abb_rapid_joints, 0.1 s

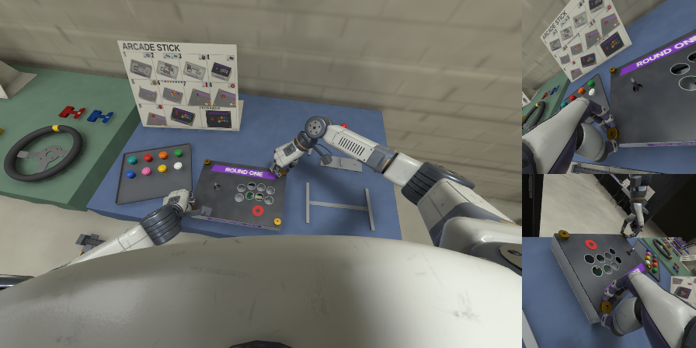R joints 42 36 -64 85 89 -68 -73, 468 -110 77, 0 0 -100, -28 96 0, 18, tips 14 31 124, 24 63 126, 7 65 125, -10 42 56, -22 42 51. L joints -10 52 -42 131 -8 -73 75, 336 234 78, 0 0 -100, -98 -20 0, 16, tips 15 -31 124, 24 -62 125, 5 -62 125, -10 -42 56, -22 -42 51. Torso joints 776. Base. Head -3 62. Camera 114 -3 728, 47 -2 -88, -5 -100 0
T_ROB_R: MoveAbsJ [42.5,35.5,-63.9,84.6,88.9,-67.7,-73.0], vmax, fine, tool0;
T_ROB_R: g_MoveTo 17.6;
T_ROB_R: Set_thumb [14.1,31.2,123.9];
T_ROB_R: Set_index [23.9,62.9,125.5];
T_ROB_R: Set_middle [6.8,64.7,124.6];
T_ROB_R: Set_ring [-10.2,42.3,56.0];
T_ROB_R: Set_little [-21.8,41.9,50.9];
T_ROB_L: MoveAbsJ [-9.9,51.9,-41.5,131.4,-7.6,-73.4,74.5], vmax, fine, tool0;
T_ROB_L: g_MoveTo 16.4;
T_ROB_L: Set_thumb [15.4,-30.6,124.2];
T_ROB_L: Set_index [23.9,-62.3,125.3];
T_ROB_L: Set_middle [5.3,-61.6,125.2];
T_ROB_L: Set_ring [-10.1,-41.7,56.5];
T_ROB_L: Set_little [-21.7,-41.9,51.1];
Set_torso [775.8];
Set_base [0.0,0.0,0.0];
Set_head [-2.9,61.9];

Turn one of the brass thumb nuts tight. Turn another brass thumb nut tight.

T_ROB_R: MoveAbsJ [35.0,41.0,-60.4,96.0,73.6,-52.8,-40.8], vmax, fine, tool0;
T_ROB_R: g_MoveTo 2.6;
T_ROB_R: Set_thumb [15.7,43.0,120.4];
T_ROB_R: Set_index [22.9,56.7,123.8];
T_ROB_R: Set_middle [6.5,60.4,123.1];
T_ROB_R: Set_ring [-10.4,42.5,55.8];
T_ROB_R: Set_little [-21.5,42.2,50.5];
T_ROB_L: MoveAbsJ [-5.3,64.7,-45.8,129.5,4.2,-49.1,57.3], vmax, fine, tool0;
T_ROB_L: g_MoveTo 1.4;
T_ROB_L: Set_thumb [16.6,-47.0,118.9];
T_ROB_L: Set_index [22.5,-53.8,122.6];
T_ROB_L: Set_middle [5.4,-54.5,121.8];
T_ROB_L: Set_ring [-10.1,-42.2,56.0];
T_ROB_L: Set_little [-21.4,-42.3,50.5];
Set_base [-0.1,-0.1,0.0];
